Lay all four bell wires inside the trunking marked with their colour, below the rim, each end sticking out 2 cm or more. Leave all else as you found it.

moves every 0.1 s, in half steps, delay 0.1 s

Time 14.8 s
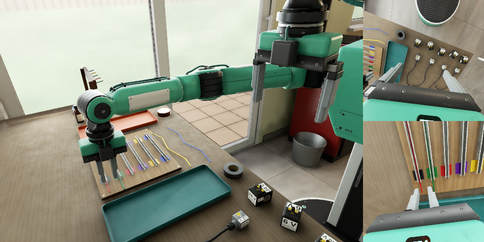C527 R439607379495600496588506547022e517559436 L542543347500600500562500422110e625504308

R501506501
hold
hold
hold
hold
hold
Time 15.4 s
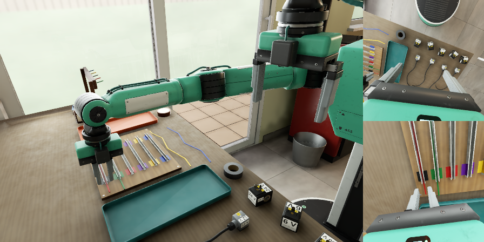C527 R437608378494600496588507547022e518559433 L542543347500600500562500422110e625504309

R507498502
R508498503
hold
hold
hold
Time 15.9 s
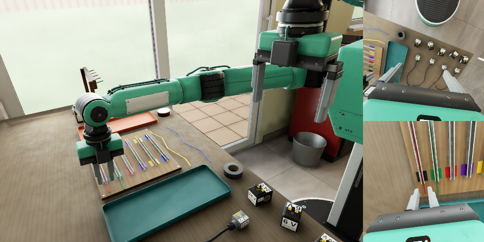C527 R437608379494600496588507547022e518559434 L542543347500600500562500422110e625504308

R507508499501498501492
R507520502
R506522503
R504518502
R506512500
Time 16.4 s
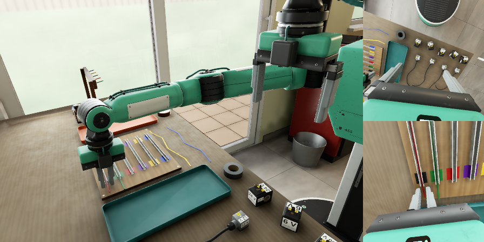C527 R438613379494600497587507548014e518561435 L542543347500600500562500422110e625504308

R506508500
hold
hold
hold
R504502502500500500486
hold
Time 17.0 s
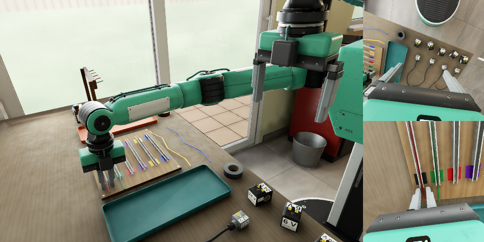C527 R438614379494600497587507548014e518562435 L542543347500600500562500422110e625504308

hold
hold
R503496500
R504488502
R506470500
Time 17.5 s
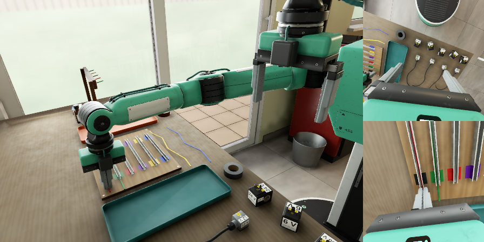C527 R438614379494600497587507548001e518562434 L542543347500600500562500422110e625504309

R506448500
R506432500
R510424502
R515428505500500497500e504462496
R525440509502500496500e500468508 Le496504501
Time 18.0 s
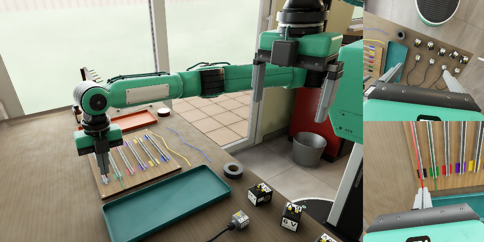C527 R438599379494600497587507548001e518556435 L542543347500600500562500422110e625504308

R541454514503500494500
R555476523503500494500
R562486524503500494500
R563498526
R553500518502500496500
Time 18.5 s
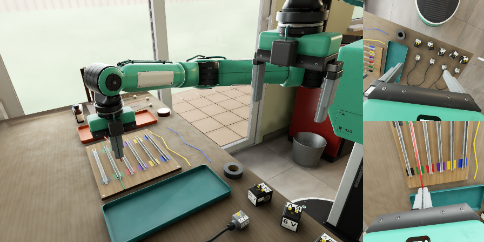C527 R450591383498600499588502548001e515554449 L542543347500600500562500422110e625504308

R538502511
R522504506
R511508503
R504508502
R503504500
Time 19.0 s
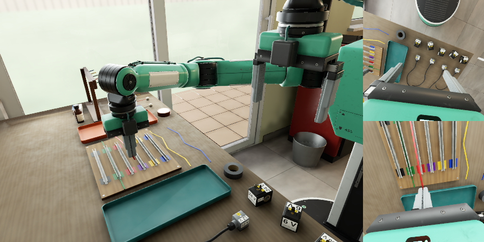C527 R457593386500600500588500548001e515557458 L542543347500600500562500422110e625504308

hold
hold
hold
hold
R501498499
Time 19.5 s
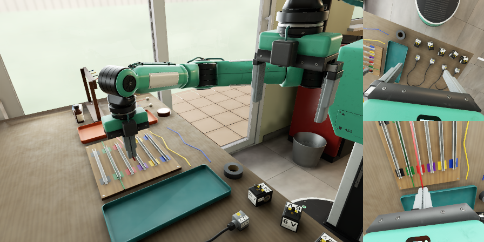C527 R457594386500600500588500548001e515557458 L542543347500600500562500422110e625504308

R500496497
R501496499
hold
hold
hold
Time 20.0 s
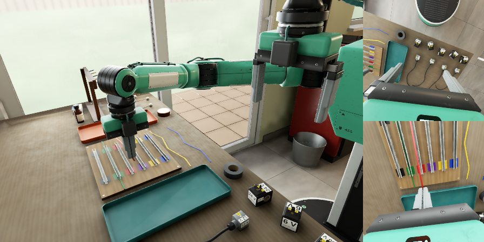C527 R457593386500600500588500548001e515557457 L542543347500600500562500422110e625504308

hold
R503514500
R501534499
R500554500
R503564500e500526500
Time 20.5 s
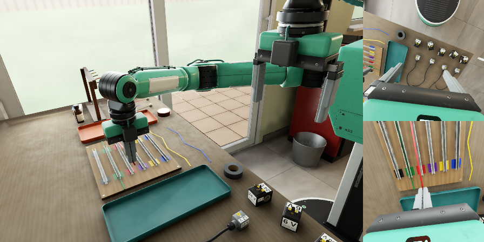C527 R456599385500600500588500548001e515559458 L542543347500600500562500422110e625504308

R503562500e500526497
R503552500e499522493
R503536500
R503522500
R503508500
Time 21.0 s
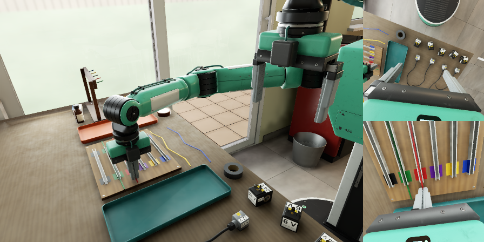C527 R456613386500600500588500548001e515565459 L542543347500600500562500422110e625504308

hold
hold
R503496500501502501514
hold
R504496499500500500500
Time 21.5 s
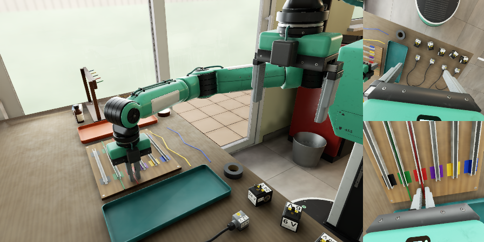C527 R456614386499600500588500548015e515566459 L542543347500600500562500422110e625504308

hold
R503494500500500500507 L503500503501498501460
R503478503 L501504513505492506460
R505458511 L496508525511484512460
R512448533500498500500 L493514539518472519471
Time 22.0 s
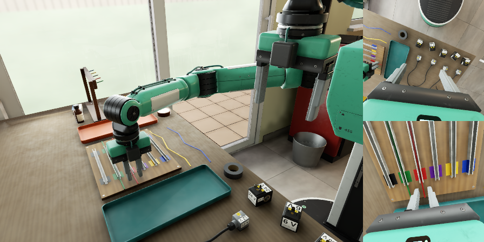C527 R456611386500600500588500548022e515565459 L541544349497600502565504424078e625505308

R518452557 L490520553523464522500
R522470584500498500500 L487522559526462525500
R527488601500496500500 L486522558525460526500
R531498611500494500500e521500607 L486522558525460526500e515500483
R531500611 L486520555528460526500e513496490
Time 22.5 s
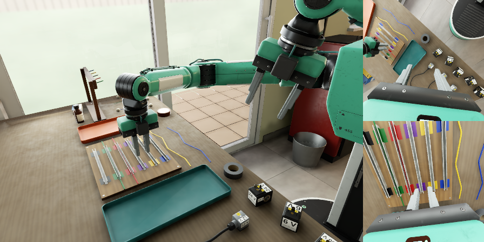C527 R462604406499600500586501550022e517563478 L537550364472594518582533454060e628507302

R531498611501496499500 L486520555528460526500
R531500608501494499500 L486520552525460526500
R528508605500494500500 L486518552525460526500
R527518601499494499500 L487518553526462528500
R522520578 L487520551525462526500
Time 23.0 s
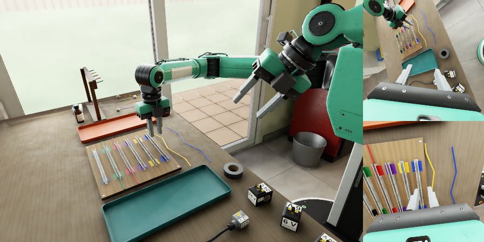C527 R469605436499600500584501554022e527563506 L532556378443579523580559497060e632502303

R516522551501498499500 L489520546525462523500e489466552
R511518526 L489520546525462523500e469496540
R505514509 L487520545526462525500e457518533
R501506499 L490514539522468523500e457524527
L495508530516476517500e464526520
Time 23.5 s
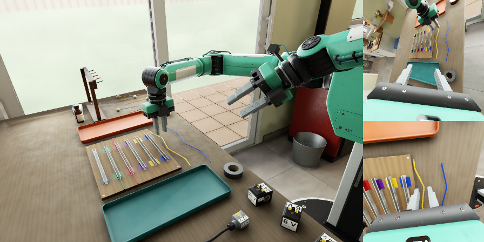C527 R472611446500600500583500556022e533563516 L528562391420559514559572537060e627497314

L498502516510486510500
hold
hold
L504498499
hold
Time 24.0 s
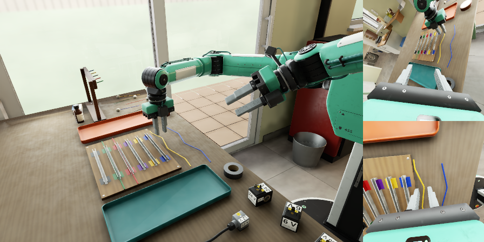C527 R472611446500600500583500556022e533563516 L527563394416553511551573546060e622500317

L503498500
hold
L506496500
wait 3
R503510500499496501492
R503522500499494501500
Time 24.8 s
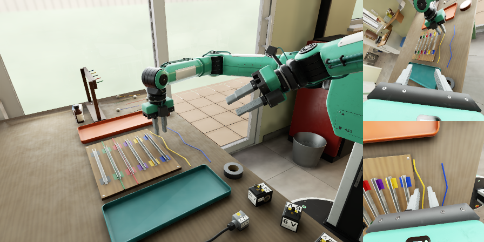C527 R472611446500600500583500556022e533563516 L527563394416553511551573546060e623500317

R504524502500496500500
R503520500
R503512500
R503506500
R503502500
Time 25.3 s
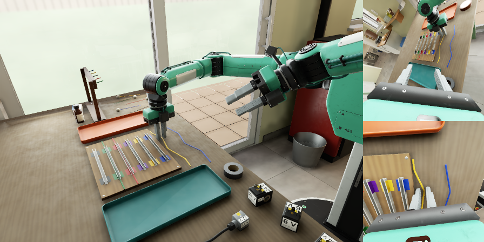C527 R472617446500600500581500558014e534564516 L527563394416553511551573546060e623500317

hold
hold
R495498510500494500500
R491496520500488500500
R486496529500486500500
R485498534500484500500
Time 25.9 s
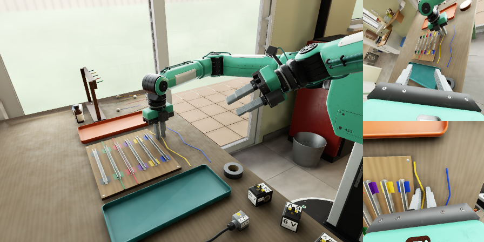C527 R471617448500600500579500562014e534564517 L527563394416553511551573546060e623500317

R485498531501484501500
R488498525501486501500
hold
R498498504
hold
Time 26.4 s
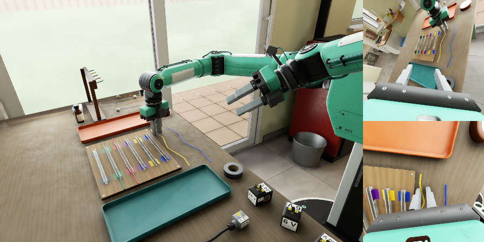C527 R467617455500600500571500571014e535563519 L527563394416553511551573546060e623500317

hold
R503498500499500501486
hold
hold
hold
R501496499
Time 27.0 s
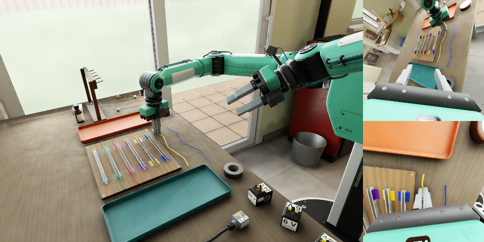C527 R467617455500600499571501571001e536563519 L527563394416553511551573545060e623500317

R503478497
R504452499499502499500
R503424500493506496500e494480497
R504406502489510491500e495482491
R510396499486514488500e493484493
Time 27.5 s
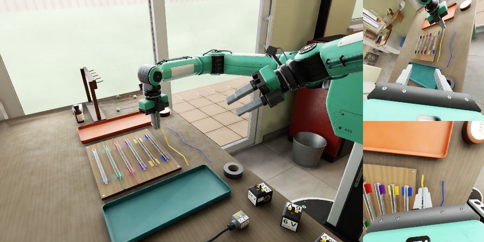C527 R467608455501600497572501569001e535561519 L527563394416553511551573546060e623500317

R518402496483516485500
R530406494482516487500
R543412490482516487500
R557414487481518485500
R561420486481518485500
